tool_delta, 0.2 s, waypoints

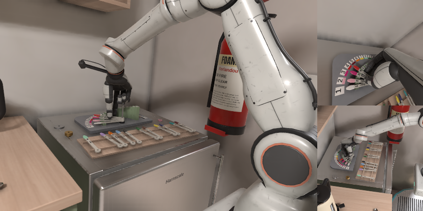R -180 267 870, -1 100 -1, -3 1 100, 16, tips 21 47 177, 33 85 178, 10 85 178, -14 58 90, -31 57 82. Base. Camera 321, 3 24 97, 99 -11 0

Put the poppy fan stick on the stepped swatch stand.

R501500490500499501501t500499500i501504501m500500500r500500503l501500502 B500500500
